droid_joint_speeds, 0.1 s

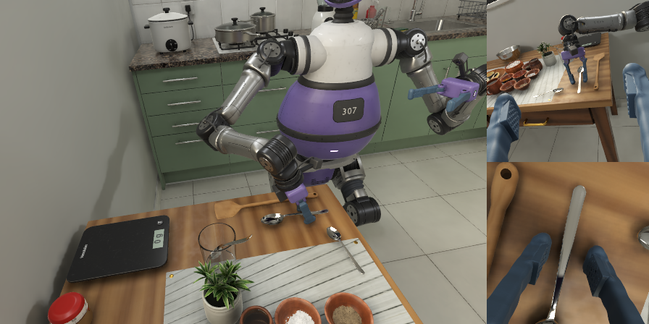R joints 46 44 -37 88 -101 95 -64, 521 -285 778, -2 38 -92, 100 5 0, 34. L joints 19 28 -7 129 -87 63 -33, 410 93 1002, 24 -97 -7, -97 -24 -5, 100. Torso joints 122. Camera 1068 -516 1321, -83 11 -55, 17 98 -6

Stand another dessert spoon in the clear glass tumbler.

[0.03, -0.02, -0.02, -0.02, -0.01, 0.03, 0.02, 0.66, 0.00, 0.00, 0.00, 0.00, 0.00, 0.00, 0.00, 0.00, -0.002]
